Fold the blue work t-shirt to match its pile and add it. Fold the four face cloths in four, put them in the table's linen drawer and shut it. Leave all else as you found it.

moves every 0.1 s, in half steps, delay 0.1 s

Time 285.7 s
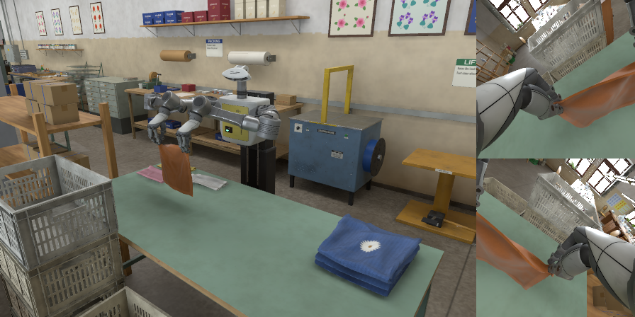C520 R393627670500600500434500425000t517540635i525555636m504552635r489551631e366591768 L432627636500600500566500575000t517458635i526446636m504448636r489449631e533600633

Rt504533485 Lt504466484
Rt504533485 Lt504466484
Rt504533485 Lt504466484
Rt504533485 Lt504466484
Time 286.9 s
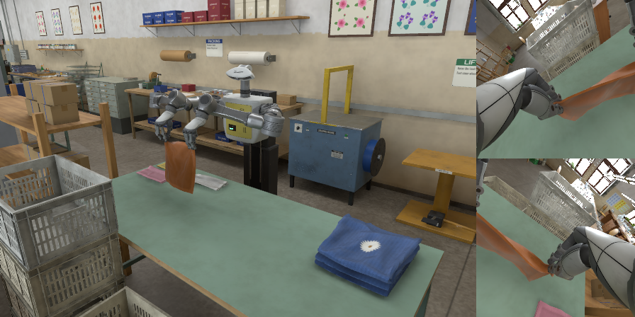C520 R399627683500600500434500425000t517540635i525555636m504552635r489551631e372590781 L438627649500600500566500575000t517458635i526446636m504448636r489449631e540599646

Rt504533485 Lt504466484 B455487500
Rt504533485 Lt504466484 B468491500
Rt504533485 Lt504466484 B484495500
Rt504533485 Lt504466484
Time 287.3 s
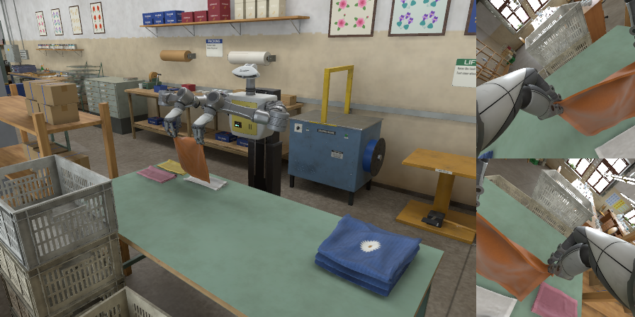C520 R408627703500600500434500425000t517540635i525555636m504552635r489551631e381591798 L447627668500600500566500575000t517458635i526446636m504448636r489449631e547600664

Rt504532485 Lt504466484
Rt504532485 Lt504466484
Rt504533485 Lt504466484
R505492509t504533485 Lt504466484
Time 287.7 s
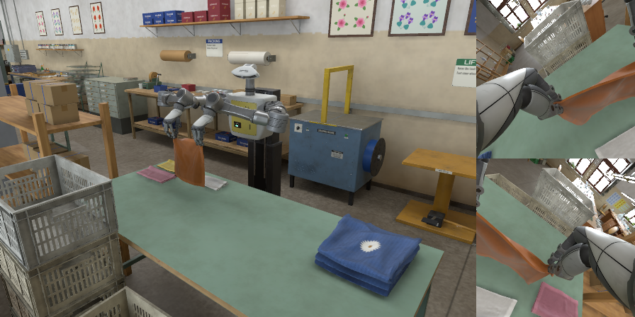C520 R407628701500600500434500425000t517540635i525555636m504552635r489551631e381591799 L446628667500600500566500575000t517458635i526446636m504448636r489449631e548600665

Rt504533485 Lt504466484
Rt504532485 Lt504466484
Rt504532485 Lt504466484
Rt504533485 Lt504466484
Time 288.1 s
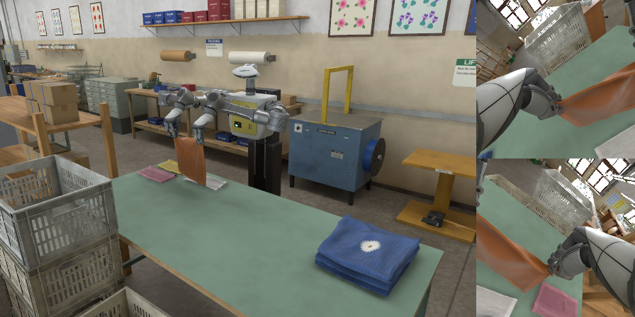C520 R407627702500600500434500425000t517540635i525555636m504552635r489551631e381591800 L446627668500600500566500575000t517458635i526446636m504448636r489449631e548600665

Rt504533485 Lt504466484
Rt504533485 Lt504466484
Rt504532485 Lt504466484
Rt504532485 Lt504466484
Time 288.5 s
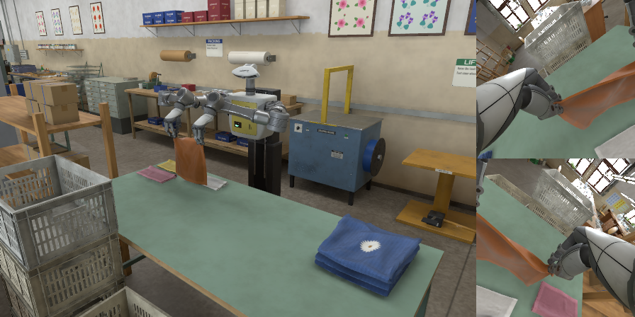C520 R407627702500600500434500425000t517540635i525555636m504552635r489551631e381591800 L447627668500600500566500575000t517458635i526446636m504448636r489449631e548600665

Rt504533485 Lt504466484
Rt504533485 Lt504466484
Rt504532485 Lt504466484
Rt504532485 Lt504466484
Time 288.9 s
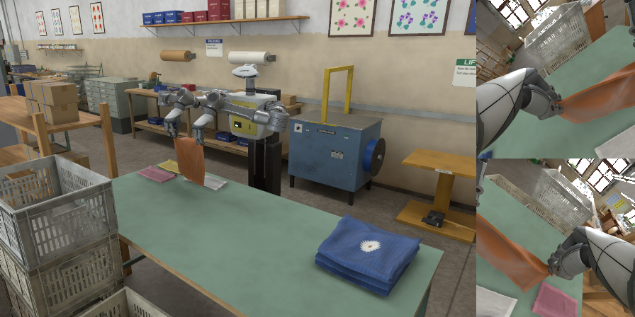C520 R407627702500600500434500425000t517540635i525555636m504552635r489551631e381591800 L446628668500600500566500575000t517458635i526446636m504448636r489449631e548600665

R503500503t504533485 L503500503t504466484
R502504506t504533485 L504504505t504466484
R505510509t504532485 L505510506t504466484
R506520510502500499500t504532485 L508520509502500499500t504466484
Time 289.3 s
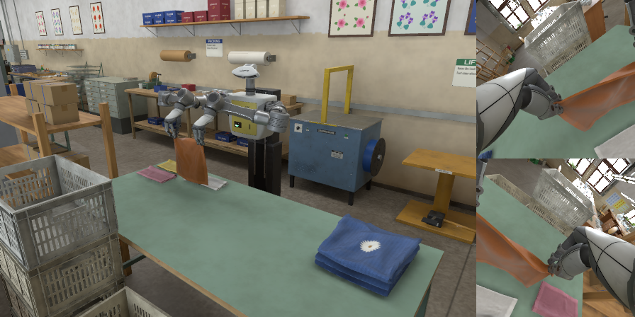C520 R407628702500600500434500425000t517540635i525555636m504552635r489551631e381591800 L447628668500600500566500575000t517458635i526446636m504448636r489449631e548600665

R508532512503500497500t504532485 L508530512503500497500t504466484
R506544510506500495500t504533485 L506542510506500495500t504466484
R501552504509500492500t504533485m502491495 L503552503509500492500t504466484
R492558494515500487500t504533485 L493558492515500487500t504466484
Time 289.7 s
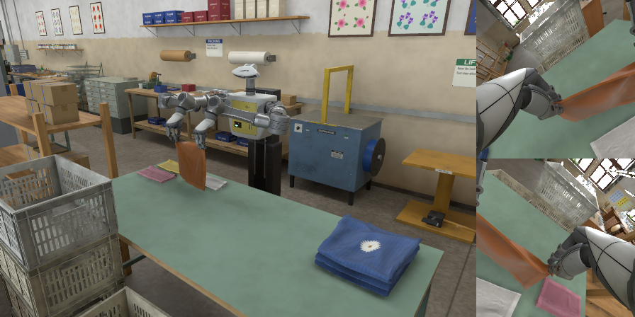C520 R409635704503600503434504425000t517540635i525555636m504552635r489551631e380595800 L448636670502600503566496575000t517458635i526446636m504448636r489449631e549603665

R481558482517500486500t504532485 L483560480518500484500t504466484
R474552470515500487500t504532485i495479490m500490495 L472552471515500487500t504466484
R470548465512500489500t504533485 L470546465512500489500t504466484
R467542462508500493500t504533485 L467540462508500493500t504466484
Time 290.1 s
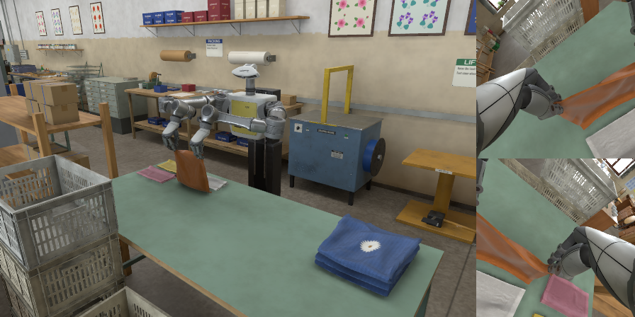C520 R406646701511599513435517426000t517540635i525555636m506553635r489551632e382600796 L445646666511598513565483574000t517458635i526446636m504448636r489449631e544608665

R464540462503500497500t504533485e515518471 L466540461t504466484
R466540464t504533485 L466540464t504466484e464516507
R467542465t504533485 L468542464t504466484e467516508
R470542465t504533485 L468540464496500501500t504466484
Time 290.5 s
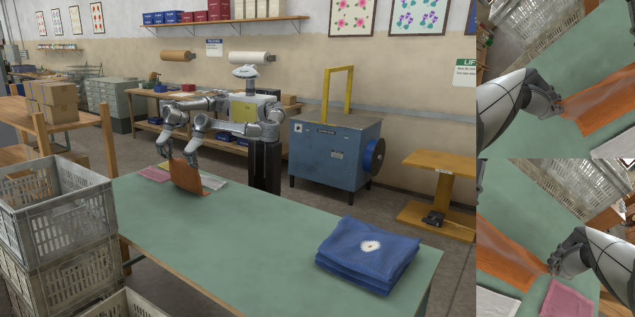C520 R398656692515597518436523427000t517540635i526555636m505553635r489551632e385604790 L437656657515597518564477573000t517458635i526446636m504448636r489449631e537612667

R470546465495500504500t504533485 L470548465494500502500t504466484
R470546465492500507500t504533485 L470546468492500507500t504466484
R471546470491500508500t504533485 L474546470491500508500t504466484
R475544474487500509500t504533485 L476544473488500511500t504466484
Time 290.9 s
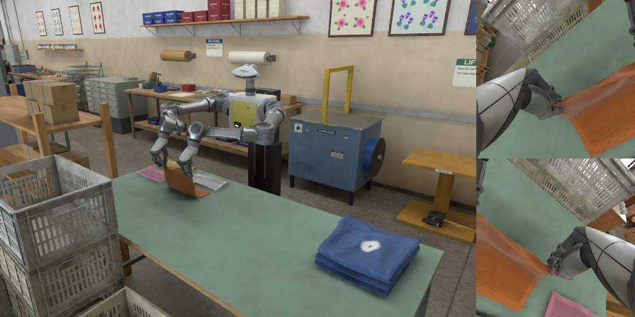C520 R391666684513598515436520426000t517540635i526555636m505553635r489551632e387610786 L431666650513598515565480574000t517458635i526446636m504448636r489449631e531616668

R480538477485500510500t504533485 L479538479486500512500t504466484
R484532482486502512500t504532485 L484532482486500512500t504466484
R489524488488500511500t504532485 L489524488488500511500t504466484
R495516494491500508500t504532485 L493516492t504466484
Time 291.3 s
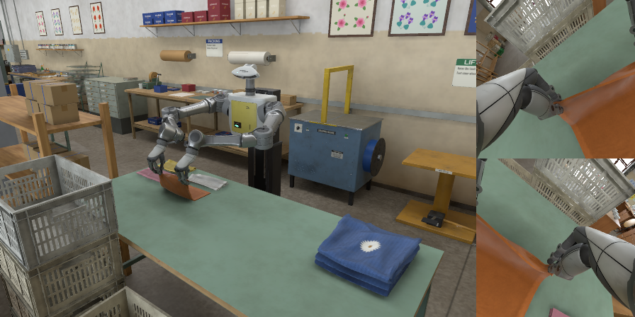C520 R387674679506600507434509425000t517540635i526555636m505553635r489551632e389616784 L426674644506600506566491575000t517458635i526446636m504448636r489449631e530623670

R496506498t504532485 L496508498495500504500t504466484
R500502500t504532485 Lt504466484
Rt504532485 Lt504466484
R501498502t504532485 Lt504466484
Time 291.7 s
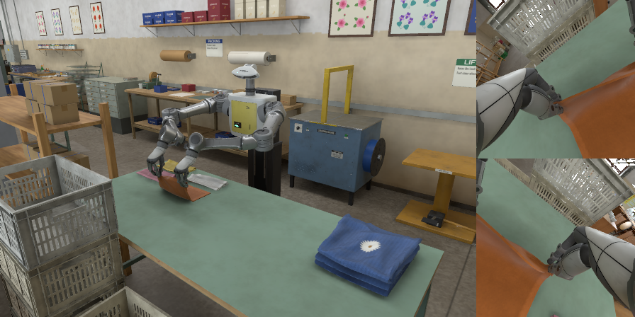C520 R386676678503600505434506425000t517540635i526555636m505553636r489551632e389619785 L425676644504600504566495575000t517458635i526446636m504448636r489449631e530625670

Rt504532485 Lt504466484
Rt504532485 L501498502t504466484
Rt504532485 Lt504466484
Rt504532485 Lt504466484
Rt504532485 Lt504466484
R501498504498500501500t504532485 L503496503498500501500t504466484
R501496504495500504500t504532485 L504496505497500503500t504466484
R504496507492498507500t504532485 L508496506492498507500t504466484
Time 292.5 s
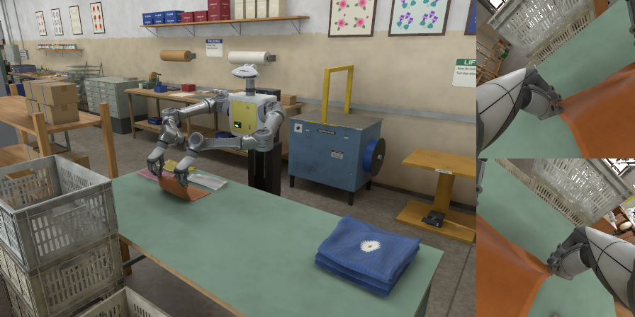C520 R386676678503600504434505425000t517540635i526555636m505553636r489551632e389619785 L425676643504600503566495575000t517458635i526446636m504448636r489449631e531625670

R506496510488498508500t504532485 L512496511489498509500t504466484
R509496516485498510500t504532485 L519498515486498512500t504466484
R511498522483498514500t504532485 L523496520483498514500t504466484
R517498525480498517500t504532485e486522533 L526498527482498519500t504466484
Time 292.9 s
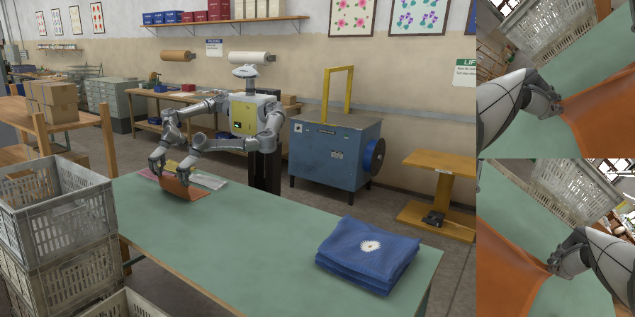C520 R386675679497600497435496424000t517540635i526555636m505553636r489551632e386621789 L427675645498600497565504576000t517458635i526446636m504448636r489449631e536628669

R521500530478500517500t504532485e488526532 L529500530479498518500t504466484
R527506534478500517500t504532485e489532536 L532506536479500518500t504466484
R533514541479500518500t504532485 L535514541479500518500t504466484
R539520545479500518500t504532485 L539522545479500518500t504466484e546546510
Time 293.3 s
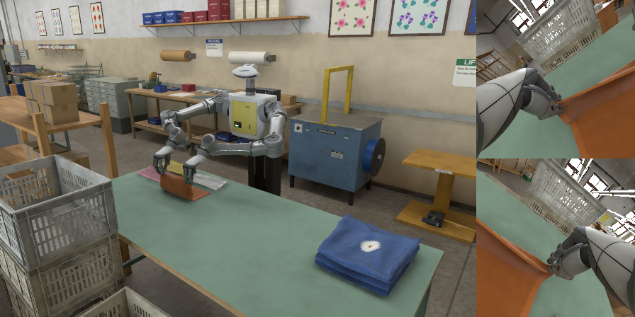C520 R390676684485597482437477426000t517541634i526555636m505553636r489551632e383626797 L432675650485597482562523575000t517458635i526445636m504448636r489449631e546634669

R542526548480500517500t504532485 L542528548480500517500t504466484
R541532547483500514500t504532485 L539530545483500514500t504466484
R535536544485500513500t504532485 L535536544484500512500t504466484
R534538539485500510500t504532485e508546522 L533540541485500510500t504466484
